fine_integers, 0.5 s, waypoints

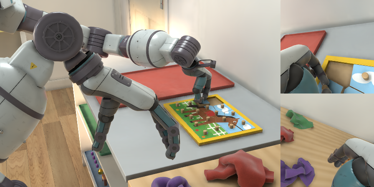R 682 -398 263, 0 0 -100, 100 0 0, 119, tips 21 -14 152, 30 130 154, 6 130 155. L 837 326 17, 0 -8 -100, -35 -93 7, 0, tips 24 -42 133, 27 -69 136, 9 -56 78. Base. Camera 787 -1025 654, -13 90 -41, 99 12 -4
68167,-39753,26307,-22210,-22203,-1,11900,2127,-1355,15192,2995,12955,15362,573,13024,15452,83728,32554,1726,30153,-5505,281,23,2449,-4203,13337,2750,-6939,13568,890,-5592,7808,0,0,0

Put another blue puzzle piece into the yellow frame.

68146,-39740,26331,-22213,-22200,-4,11900,2125,-1353,15192,2996,12954,15362,572,13023,15453,83550,32630,1261,31210,-5708,68,29,2553,-4665,13176,2825,-6499,13337,888,-5595,7797,-2,-1,0
